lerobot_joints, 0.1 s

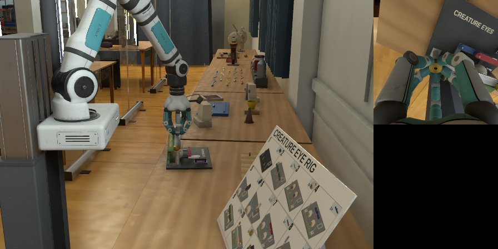R joints -41 20 124 0 36 163, 380 283 86, 0 0 -100, -52 -85 0, 20, tips 0 -19 145, 17 -6 145, 10 15 145, -10 14 145, -17 -6 145. Torso joints 656. Base. Camera 401 -1312 551, 1 96 -26, 100 -1 0
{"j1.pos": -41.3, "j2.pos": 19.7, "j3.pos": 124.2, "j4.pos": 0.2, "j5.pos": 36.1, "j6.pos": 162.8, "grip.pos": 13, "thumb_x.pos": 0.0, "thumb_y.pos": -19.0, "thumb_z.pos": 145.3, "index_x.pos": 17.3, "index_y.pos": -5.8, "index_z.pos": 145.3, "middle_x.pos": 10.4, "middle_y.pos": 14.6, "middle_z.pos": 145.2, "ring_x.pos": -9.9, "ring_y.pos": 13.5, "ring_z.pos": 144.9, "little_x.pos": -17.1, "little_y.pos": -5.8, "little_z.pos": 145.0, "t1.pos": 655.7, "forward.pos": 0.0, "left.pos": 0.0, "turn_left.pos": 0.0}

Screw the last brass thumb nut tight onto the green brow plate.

{"j1.pos": -41.3, "j2.pos": 19.8, "j3.pos": 124.0, "j4.pos": 0.1, "j5.pos": 36.2, "j6.pos": 165.9, "grip.pos": 3, "thumb_x.pos": 0.0, "thumb_y.pos": -14.0, "thumb_z.pos": 142.3, "index_x.pos": 10.3, "index_y.pos": -2.8, "index_z.pos": 141.3, "middle_x.pos": 6.5, "middle_y.pos": 7.6, "middle_z.pos": 141.2, "ring_x.pos": -6.9, "ring_y.pos": 6.5, "ring_z.pos": 140.9, "little_x.pos": -10.1, "little_y.pos": -2.8, "little_z.pos": 140.9, "t1.pos": 655.7, "forward.pos": 0.0, "left.pos": -0.1, "turn_left.pos": 0.0}
